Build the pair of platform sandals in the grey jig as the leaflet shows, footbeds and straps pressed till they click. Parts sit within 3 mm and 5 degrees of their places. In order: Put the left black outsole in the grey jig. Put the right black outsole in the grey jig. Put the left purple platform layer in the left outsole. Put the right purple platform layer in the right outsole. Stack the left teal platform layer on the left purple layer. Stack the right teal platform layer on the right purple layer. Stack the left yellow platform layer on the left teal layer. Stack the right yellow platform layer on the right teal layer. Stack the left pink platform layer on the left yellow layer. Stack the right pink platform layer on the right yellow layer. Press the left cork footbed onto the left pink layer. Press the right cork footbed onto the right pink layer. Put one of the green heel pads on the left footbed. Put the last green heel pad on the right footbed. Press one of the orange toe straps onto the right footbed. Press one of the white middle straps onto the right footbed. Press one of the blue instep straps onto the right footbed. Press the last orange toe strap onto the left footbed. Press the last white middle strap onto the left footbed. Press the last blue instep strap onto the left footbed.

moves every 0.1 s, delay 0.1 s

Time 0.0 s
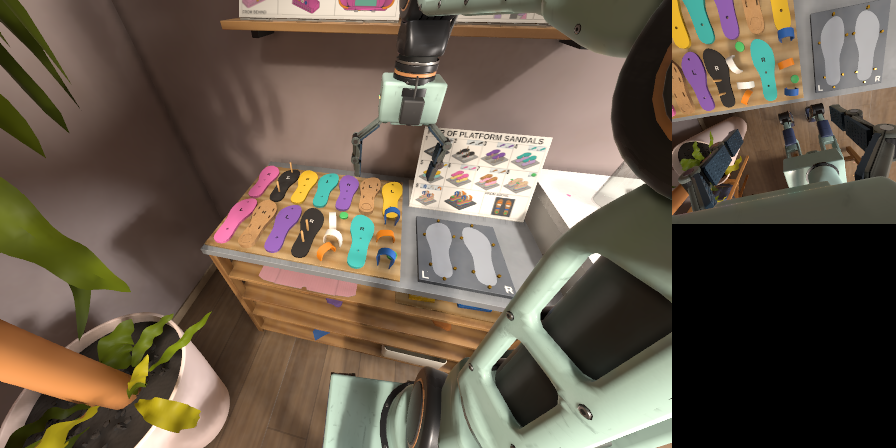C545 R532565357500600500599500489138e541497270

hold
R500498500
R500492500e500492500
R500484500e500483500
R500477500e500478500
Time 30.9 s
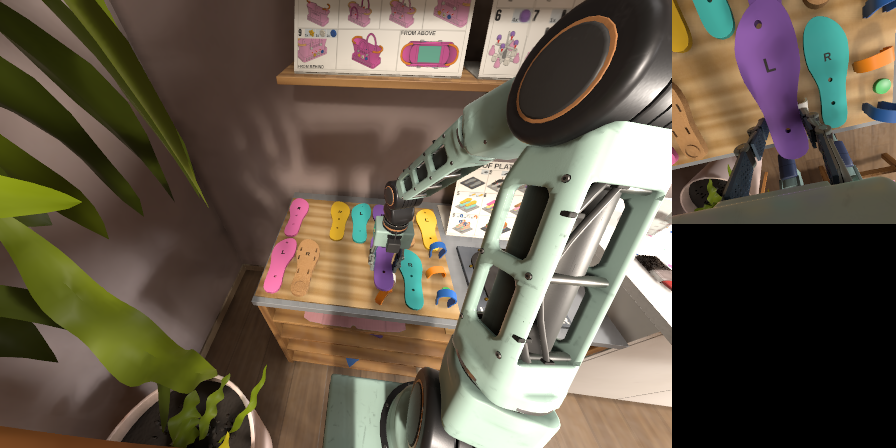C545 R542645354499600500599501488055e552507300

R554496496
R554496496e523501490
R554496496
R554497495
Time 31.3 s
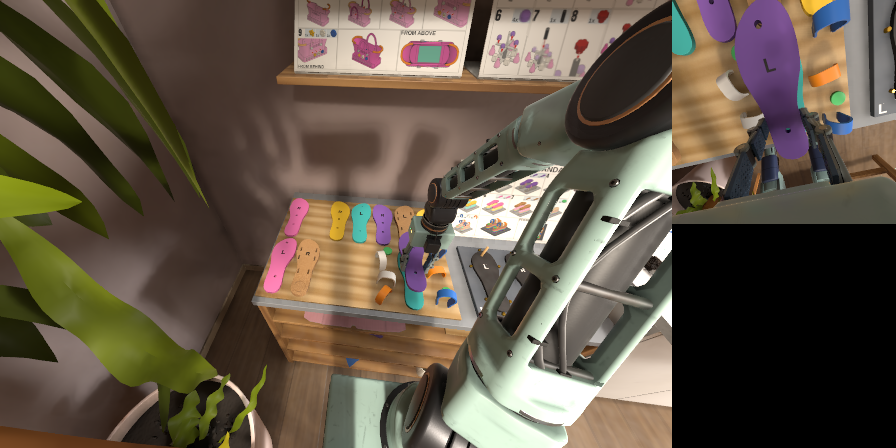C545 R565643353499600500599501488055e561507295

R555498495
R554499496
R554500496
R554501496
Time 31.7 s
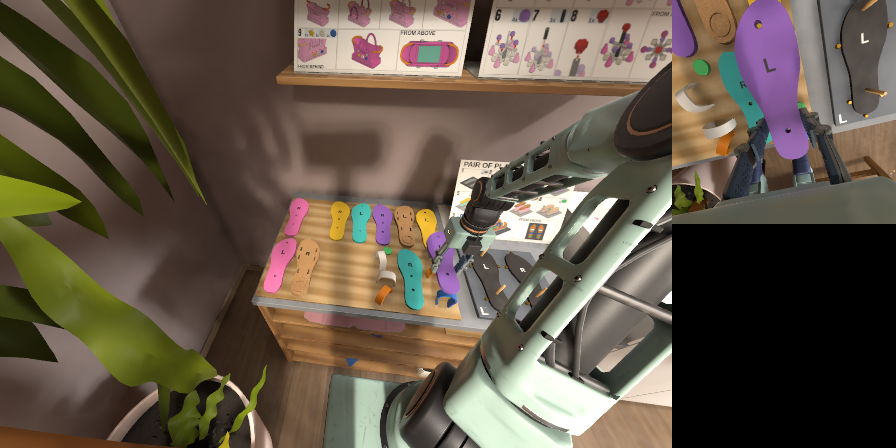C545 R588642351499600500599501489055e571509292

R555501495
R555502495
R554503495
R551504496
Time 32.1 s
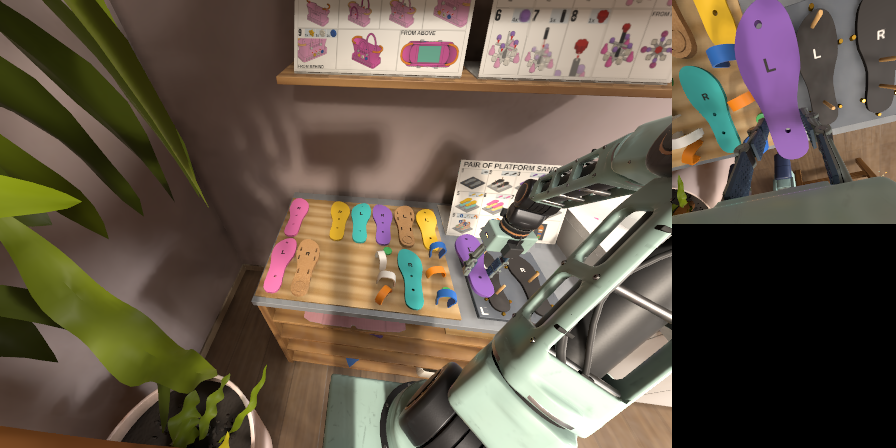C545 R612643349499600500599501488055e581514291

R548505497
R537505498
R524505498
R511503499
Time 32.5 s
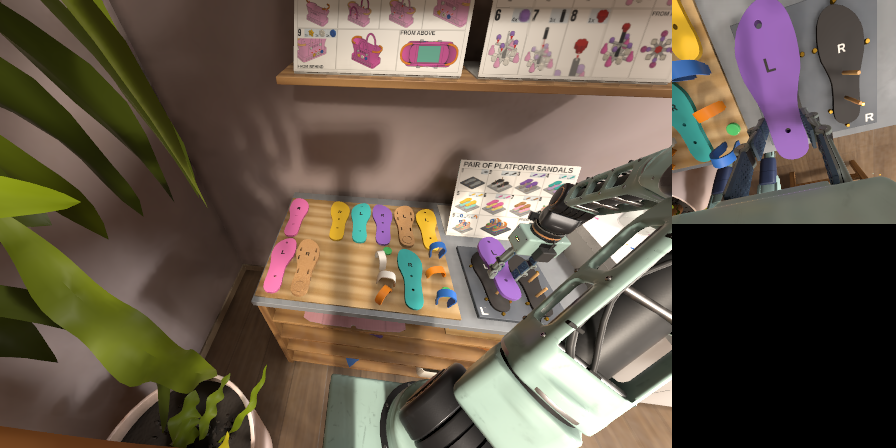C545 R630645348499600500599501488055e591520292

hold
R500500500
Re503501496
hold
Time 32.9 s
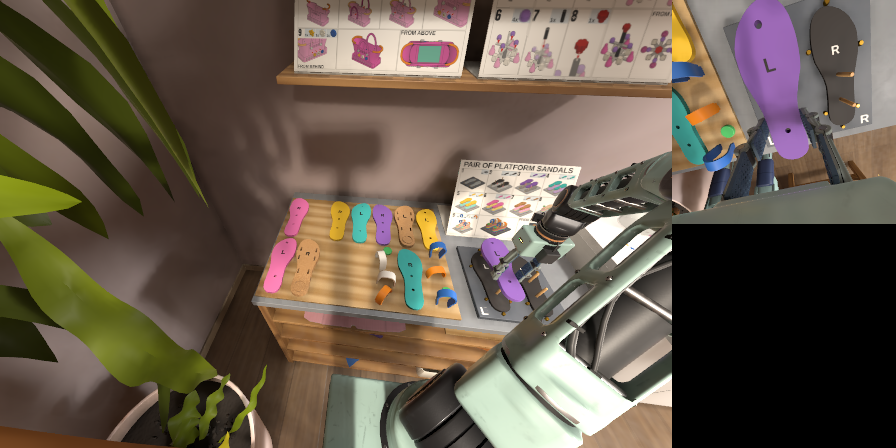C545 R632646348499600501599501488055e592521292

hold
R499506500501499500500
R499511500
R500512500
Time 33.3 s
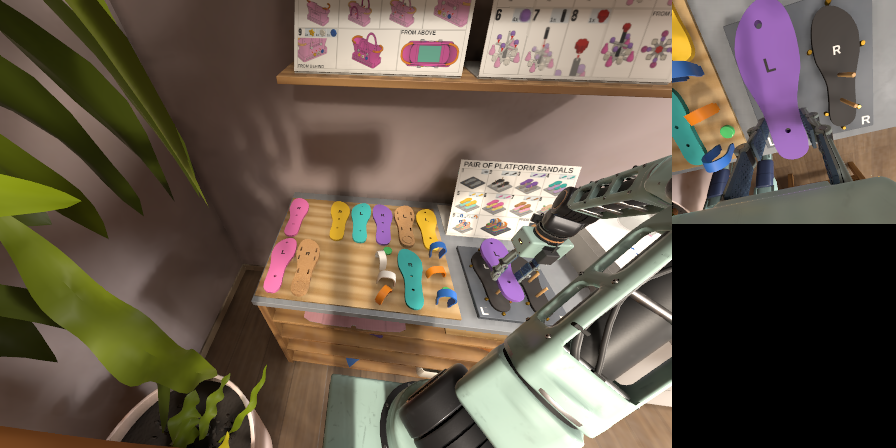C545 R632647348499600501599501489055e594522291

R500509500
R500505500
hold
hold
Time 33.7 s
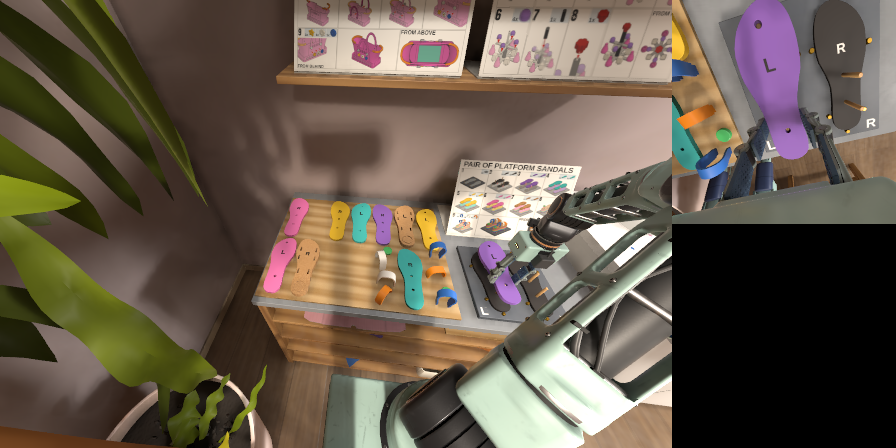C545 R632651348499600501599501489055e595524292

R500507500
R500515500
R500521500
R499522500
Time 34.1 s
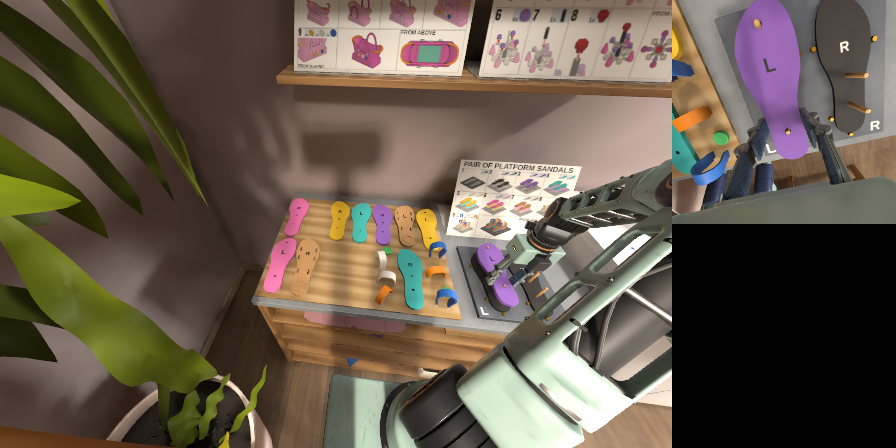C545 R632655348499600501599501489055e596525293

R500518501
R500512500500500500518
R500506500
hold
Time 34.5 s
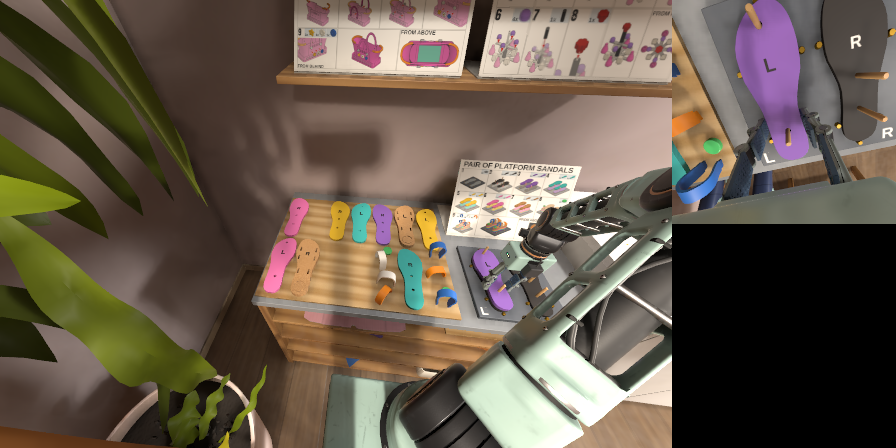C545 R632662348499600501599501489059e598529296

hold
R499498500
R497490502
R493482506
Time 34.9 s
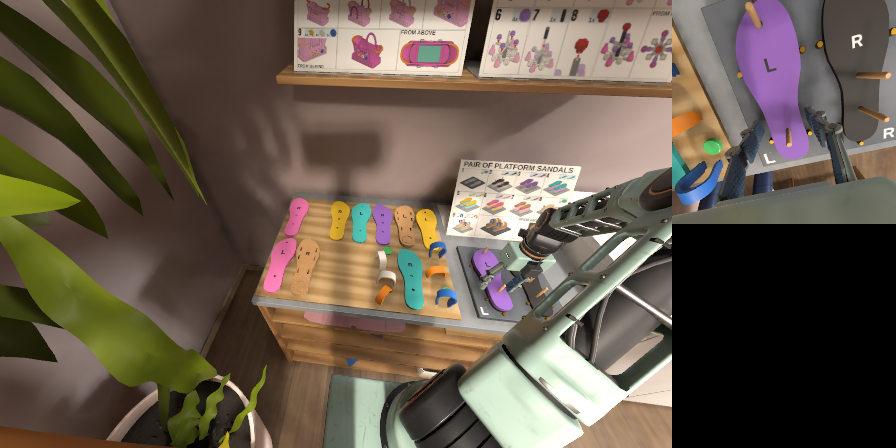C545 R631661348499600501599501489073e598529296

R482480515
R472481524
R464483530
R461485533
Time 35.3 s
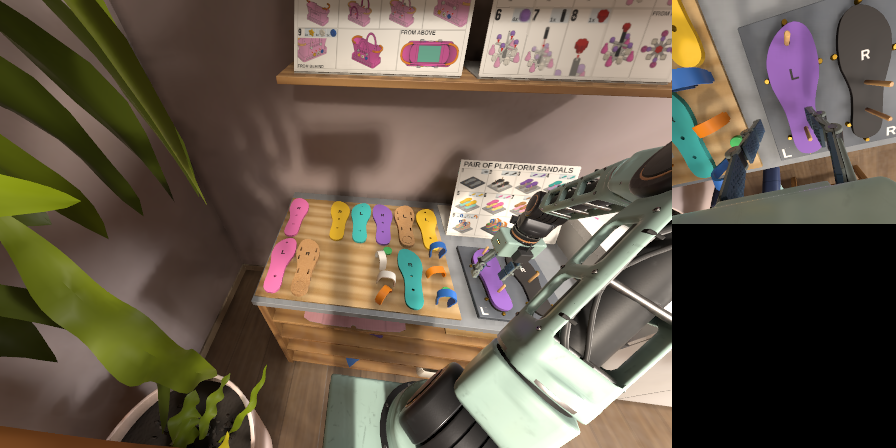C545 R623653356499600501599501489073e592525297

R460486533
R460486533
R460487533
R460489534
